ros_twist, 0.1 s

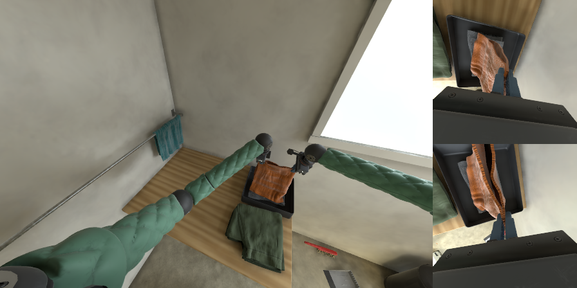R 790 -352 1063, 34 9 -93, 92 -23 31, 5. L 834 -173 1063, 29 -15 -95, 92 -23 32, 6. Base. Head 9 37. Camera 152 6 1704, 78 12 -61, 15 -99 -1

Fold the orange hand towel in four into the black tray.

right_twist: {linear: {x: 0.086, y: -0.020, z: -0.082}, angular: {x: -0.01, y: -0.07, z: 0.01}}
right_gripper: {position: 0.000}
left_twist: {linear: {x: 0.085, y: -0.021, z: -0.079}, angular: {x: -0.02, y: -0.08, z: 0.01}}
left_gripper: {position: 0.005}
cmd_vel: {linear: {x: 0.000, y: 0.000}, angular: {z: 0.00}}
head: {pan: 0.00, tilt: 0.00}
